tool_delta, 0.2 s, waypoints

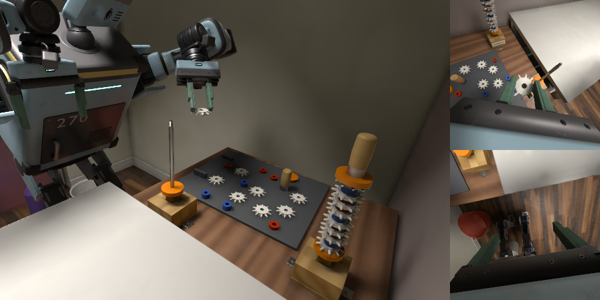R -374 201 538, 0 100 0, -56 0 -83, 110. L -47 171 610, 18 71 -68, -97 0 -26, 34. Base. Camera 1208, 3 43 90, 100 -7 0

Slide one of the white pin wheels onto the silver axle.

R500500500 L540536508489500511490
